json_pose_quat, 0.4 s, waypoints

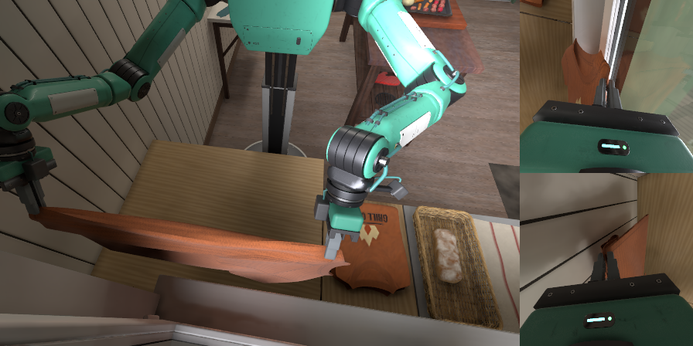R 841 -443 1365, 54 0 -84, -84 -1 -54, 6. L 839 188 1365, 55 0 -84, 84 0 55, 4. Base. Camera 980 77 1871, -50 -9 -86, -16 99 -1
{"right": {"position": [0.841, -0.443, 1.365], "rotation": [0.199, -0.682, 0.675, -0.198], "gripper": 0.006}, "left": {"position": [0.839, 0.188, 1.365], "rotation": [0.202, 0.677, 0.678, 0.201], "gripper": 0.004}, "base": [0.000, 0.000, 0.000]}

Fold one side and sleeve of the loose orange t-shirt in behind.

{"right": {"position": [0.841, -0.443, 1.366], "rotation": [0.199, -0.682, 0.675, -0.199], "gripper": 0.004}, "left": {"position": [0.838, 0.188, 1.366], "gripper": 0.003}}
